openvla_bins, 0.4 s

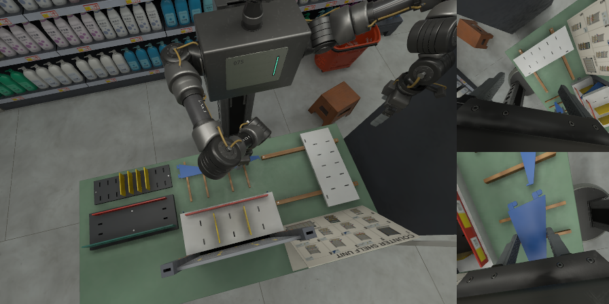R 42 45 1079, -17 46 87, -18 -88 44, 54. L 523 -145 782, 1 36 93, -52 80 -30, 110. Base. Camera 1109, -1 -36 -93

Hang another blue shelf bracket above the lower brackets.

151 143 61 109 156 80 102 128 128 128 128 128 128 255 128 128 128
